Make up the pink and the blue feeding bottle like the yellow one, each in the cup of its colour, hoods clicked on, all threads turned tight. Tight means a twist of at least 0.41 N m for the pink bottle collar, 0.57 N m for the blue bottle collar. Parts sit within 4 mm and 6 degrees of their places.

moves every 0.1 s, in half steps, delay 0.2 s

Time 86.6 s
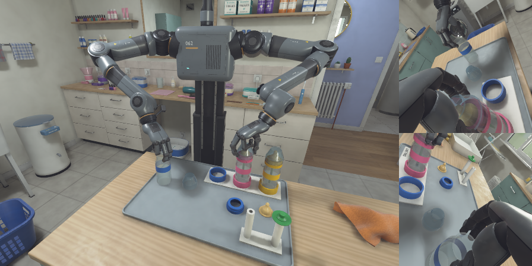C526 R463607410500600500561500421045t517513624i526574625m506575625r487540563e388520482 L544602407501600499599500514055t515489623i527418624m506418624r486457557e629519463

R556426501501510502500r500500497e508476477 L504496503503498501500t500501500i500498500m500498500
R575442506500510500500 L503462501501496502500t501501500i500498500m500498500
R587464511500508500500r500501498 L500434500498494501500t501505500i501494500m500495500r500501502
R593480514500508500500 L500422496500494500500t502508500i501492500m500492500r500501505
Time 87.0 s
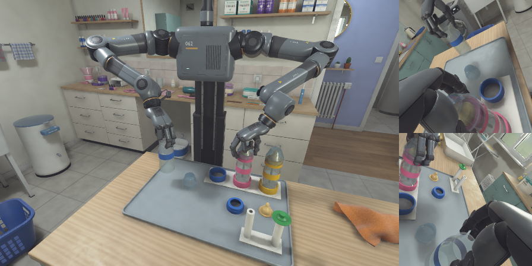C526 R472590410500600500554500416044t517514623i526574625m506575624r487541560e389514479 L545602407500600500599500515060t515492623i527416624m506415624r486457557e629517463

R596496512500510500500e549542436 L505436468500492500500t501505501i500495501m500494501r500501505
R596510508500510500500r500501498e559546434 L510462432500492500500t501501501m500498501r500501506
R595520506500510500500e567550439 L514488407500492500500i500501500m500501500r500501505
R595524506500510500500e573552445 L517506396500492500500m500502500r500501504
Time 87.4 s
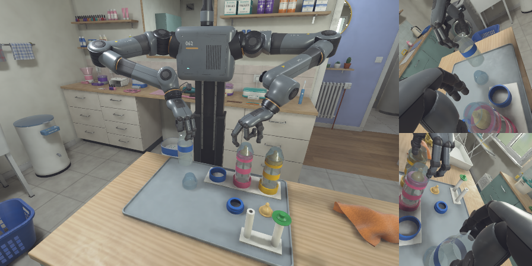C526 R492587413500600500548500413044t517514623i526574625m506575624r487542558e399523466 L546588403500600499598500520074t516499623i528409625m506408624r487459561e629511463

R591526511500510500500e574546452 L518514398500490500500
R583526513499508498500 L517516399500490500500t500499500r500500501
R565522509499506498500 L515518400499490498500r500500501
R545518507500504500500 L517522399499490498500e453538446
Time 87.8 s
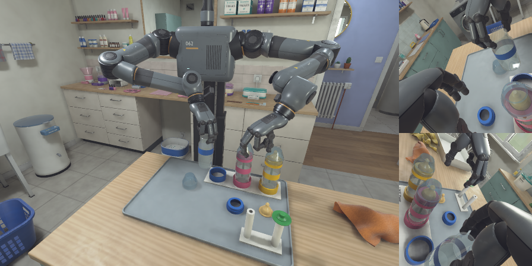C526 R512592415500600501542501409044t517514623i526574625m506575624r486542556e415533455 L549589381500600500596500527071t516497624i528410624m506410624r487460566e623522453

R523510503 L517526399499492498500e448530444
L516526397497492499500
L514524403497490499500
L516522411497490499500
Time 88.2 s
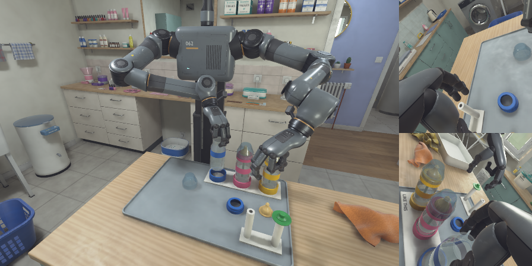C526 R521595416500600501539501408044t517514623i526574625m506575624r486542556e421536453 L553594359500600501594500533070t517496624i528410624m506410625r487460567e612530441

L513518429497492499500
L510514448
R500500500500502500500 L508508473499498498500
hold
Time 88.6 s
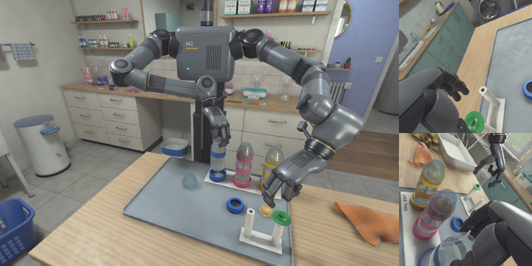C526 R520595416500600501539500408044t517514623i526574625m506575624r486542556e421536453 L555598341499600501592500538070t517496624i528410624m506410625r487460567e598533431

L502500499
hold
hold
R503512496 L496502500t500499500i500504500m500503500
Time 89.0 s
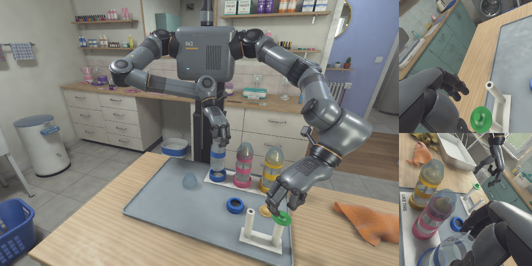C526 R520595416500600501539500408044t517514623i526574625m506575624r486542556e421536453 L556599339500600500592500539070t517496624i528410624m506410625r487460567e597534431

R506524494 L494504501t500497500i499506500m500505500
R505534497 L493506504m500505500
R502538499 L495508503t500497500i499506500m500505500
R500536500 L498510501t500497500i499505500m500505500
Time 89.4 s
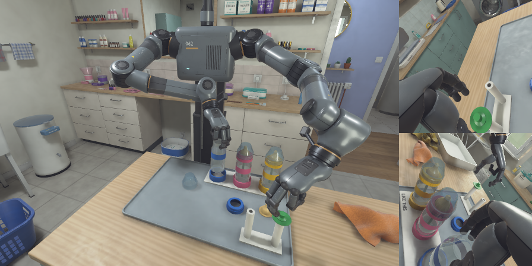C526 R521599415500600501539501408044t517514623i526574625m506575624r486542556e423539454 L555599339500600500592500539065t517495624i527414624m506413625r487460567e597534431

R500532500 L498512501t500497500i499505500m500505500
R500524500e504506503 L500514500t500497500i500505500m500505500
R498516501e501502502 L501516502t500497500i500505500m500505500
R500508500 L501514502t500497500i500505500m500505500
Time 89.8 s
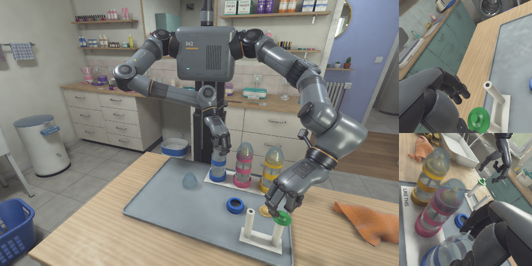C526 R521606415500600501539501408044t517514623i526574625m506575624r486542556e424542455 L554602340500600500592500539056t517492624i527420624m506419625r487460567e596535431

L500514500t500496500i500505500m500505500
L500514500t500496500i500504500m500505500
L500512500t500496500i500504500m500505500
L500510500t500495500i500504500m500505500
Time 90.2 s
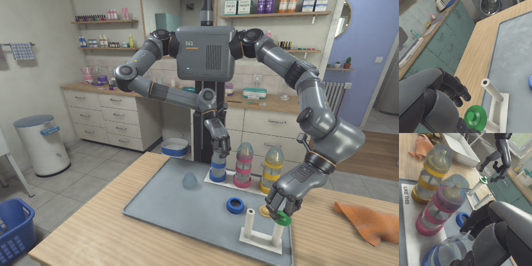C526 R521607415500600500539500408044t517514623i526574625m506575624r486542556e424542455 L555605340500600500592500539046t517488624i526426624m506425625r487460567e594536430

L500508500t500495500i500504500m500505500
L500506500t500495500i500504500m500505500
Rt499509499i500495499 L500504500t500494500i500504500m500505500
Lt500494500i500504500m500505500
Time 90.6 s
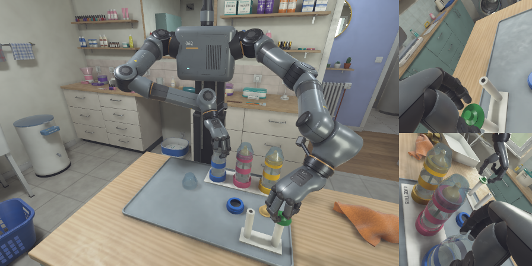C526 R521607415500600500539500408044t517514623i526574625m506575624r486542556e424542455 L555607340500600500592500539035t517483624i526431624m506431625r487460567e593537430

Lt500494500i500504500m500505500
Lt500494500i500504500m500505500
Lt500494500i500504500m500505500
Rt502509500m500496500 Lt500494500i500504500m500505500
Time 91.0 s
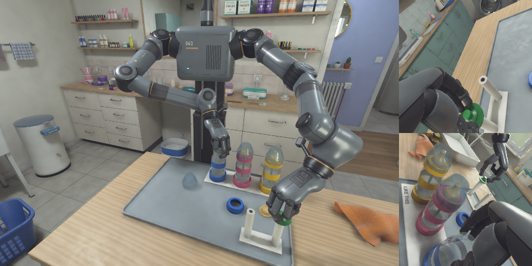C526 R521608415500600500539500408044t516514623i526573624m506575624r486542556e424542455 L555608340500600500592500539024t517476624i525435624m506437625r487460567e593537430

Lt500494500i500505500m500505500
Lt500494500i500505500m500505500
Lt500494500i500505500m500505500
Lt500499499i500505500m500501499
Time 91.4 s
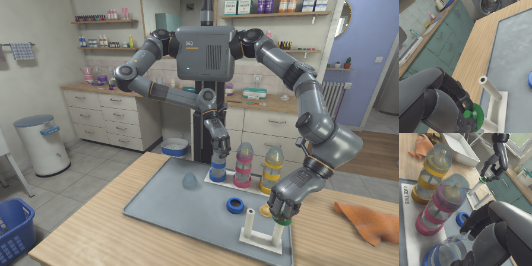C526 R521607415500600500539500408044t517514624i526573624m506575625r486542556e424542455 L555608340500600500592500539011t517470624i525441625m506443625r487460567e593537430

Li500505500m500500499
Lt500495499i500502500m500503499
Lt500490498i500501499m500505499r500500499
Rt501507499i500496499m500497499 L500496500t501489498r500500497
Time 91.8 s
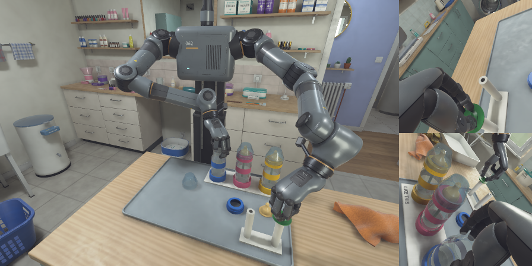C526 R521607415500600500539500408044t517514624i526573624m506575625r486542556e424542455 L555607340500600500592500539009t517469624i524445625m506444625r487460567e593537430

Rt500502500i500499500m500499500 L500476500i500501499
R500496500t500499500i500501500m500501500 L500450500t500492498i500503499m500505498r500500497
R500476500t500499500m500502500 L502422499r500500497
R497454499501498497500t500498500i500502500m500502500 L501404502t500492498r500500497e532460505
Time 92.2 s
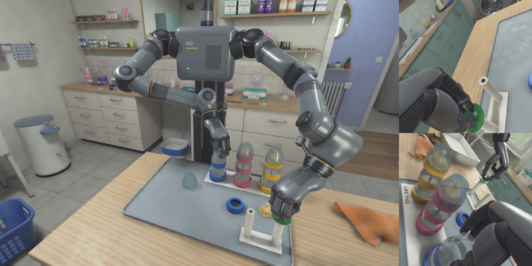C526 R521607415500600501539501408045t517513624i526574624m506575625r486542556e424542455 L554604339500600500592500539007t517467624i524444625m506444626r487460564e596535431

R480440497510492481500t500498500i500503500m500503500 L501394502e531452501
R460442495518484462500t500495500i501507500m500507500r500499502 L497396504m500506497r500499498
R438450491524480452500t500491500i501513500m500512500r500499505e396442552 L491404512500506500500t500491498r500499498
R428460490525478451500t500486500i502517500m500516500r500499505 L483416523500512500500
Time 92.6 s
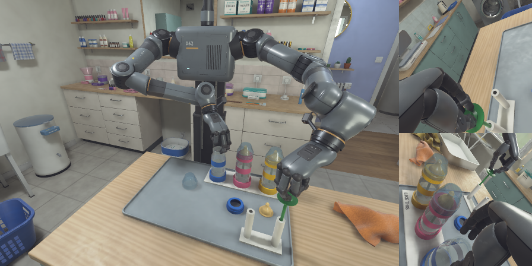C526 R519598415509599505543501409050t517511624i526576624m506578625r486542556e414536458 L555584340500600500592500539007t517467624i524445625m506444626r487460561e602526431

R441472489522484462500t500484499i501516500m500518499r500499505 L483448530502514499500r500499498
R461482492516490475500i501512500r500499505 L486478533503514501500t500490497i500504498
R474490494513492481500t500495500i501507500m500507500r500499505e488434495 L491494533501514502500m500506497r500499498
R473492492512492484500e496426489 L490496531501514502500
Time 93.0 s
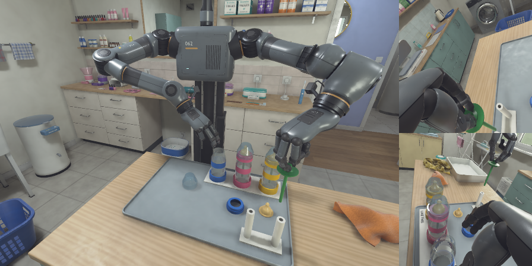C526 R507590414536590524555500416084t516495624i528595625m506596625r487541562e400522465 L551569345501600500595499531006t517467624i524444625m506444625r487458559e606522433

R469492490512494484500e500442491 L485494531500512500500
R466492492514494483500e495476503 L480494534500514500500
R462492494515492482500 L479496540500516500500
R463490496518490479500 L481496543500516500500
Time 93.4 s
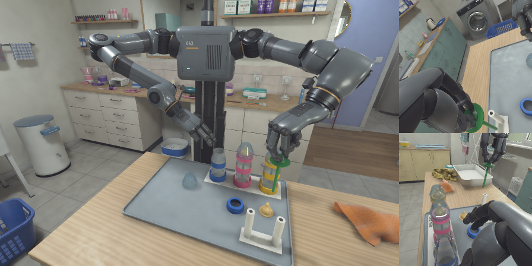C526 R502588412545583533559500419091t516493624i528600625m506600625r487540566e399511464 L549568352500600499598500522006t517467624i524445624m506444625r486458557e609522436

R464490497518488479500 L480500546502516499500
R460490495521486477500 L477498549503520501500
R447490491527484471500 L468498566501526502500
R437490490531482466500 L460500584500534500500
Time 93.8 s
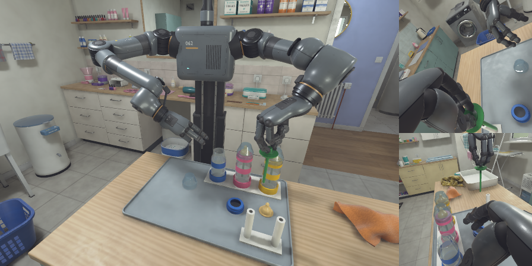C526 R494586411554570546565500424091t516493624i528600625m506600625r487540566e396523470 L545568361501600500600499510006t517467624i524445624m506444625r486458557e612522438

R445492492527484471500 L456504593502536499500e515496514
R463494496519488480500 L458504593503536501500e514492513
R483496498510494490500 L458504593501536502500e507500508
L460504592501536502500e503504505
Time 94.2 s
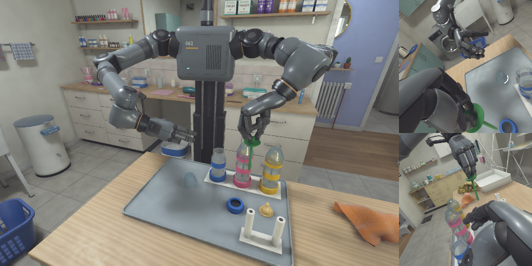C526 R482583410560547565573500432091t516493624i528600625m506600625r487540566e400533470 L536568379501600499599499485006t517467624i524445624m506444625r486458557e615521442

L458506593503536501500
L458508593502536499500
L458508588500534500500
L462508579500530500500
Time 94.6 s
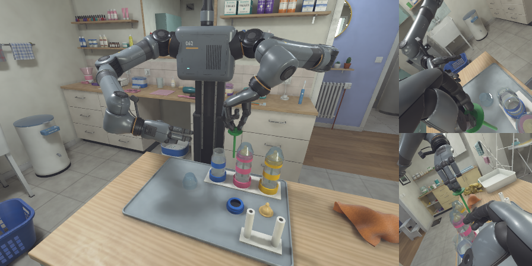C526 R481583410560543567574500433091t516493624i528600625m506600625r487540566e400533469 L528569399500600500591500459006t517467624i524445624m506444625r486458557e616522442

L471506562503524501500
R500500500 L481504543503518501500
L491502521
hold
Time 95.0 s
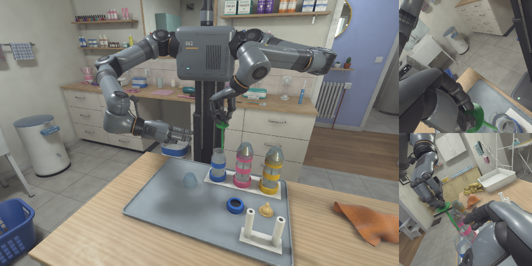C526 R481583410560544567574500433091t516493624i528600625m506600625r487540566e400533469 L520571414500600500581500442006t517467624i524445624m506444625r486458557e614524441

hold
L502510503497500504500
L504526507497500506500
L504550507497500506500
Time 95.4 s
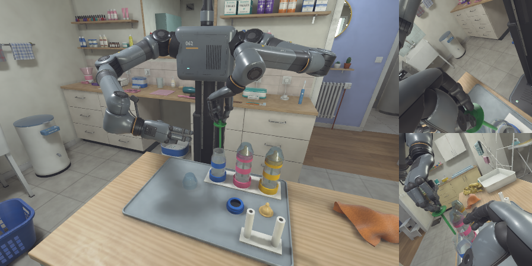C526 R481583410560544567574500433091t516493624i528600625m506600625r487540566e400533469 L520571415500600500580500440006t517467624i524445624m506444625r486458557e614525441

L504566503
L501572502
L500568500
L500562500e495520503
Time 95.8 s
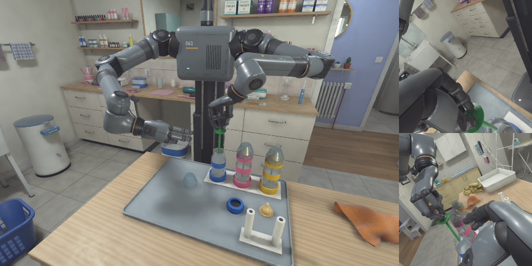C526 R481583410560544567574500433091t516493624i528600625m506600625r487540566e400533469 L520580416496600498580502440006t517467624i524445624m506444625r486458557e615528444

L500556500e494516501
L501546502
L501540502
L501532502
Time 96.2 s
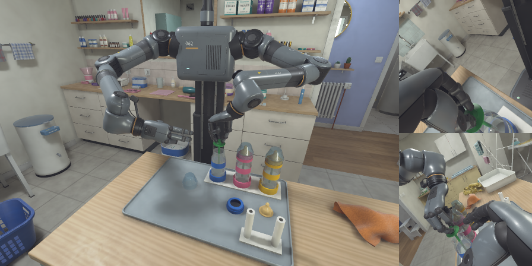C526 R481583410560544567574500433091t516493624i528600625m506600625r487540566e400533469 L520595416496600498580502440006t517467624i524445624m506444625r486458557e614534445

L500522500
L500510500
hold
hold
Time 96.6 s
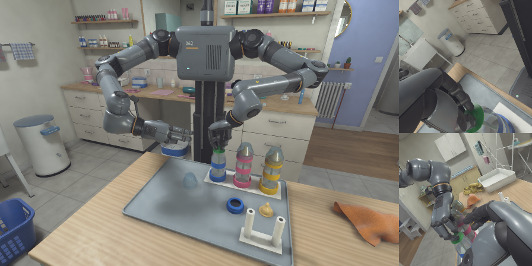C526 R481583410560544567574500433091t516493624i528600625m506600625r487540566e400533469 L520601416496600498580502440006t517467624i524445624m506444625r486458557e613536446

L500504500t500495499i500501500m500503499
Lt500499500i500499500m500501500
Lt500501500m500499500
L500498500t500502500i500498500m500498500
L500480500502498499500t500502500i500498500m500497500
L503454496499496498500t500503500i500497500m500497500
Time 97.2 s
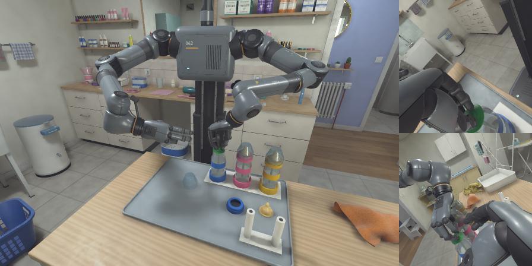C526 R481583410560544567574500433091t516493624i528600625m506600625r487540566e400533469 L520601416496600498580502440008t517469624i524444624m506444625r486458557e613536446

L514434485499494498500t500507499i501491500m500490499r500501503
L528430468502492499500t500511499i501486500m500486499r500501505
L547448446502492499500t500510500i501485501m500485500r500501505
L561476429502492499500t500507500r500501506
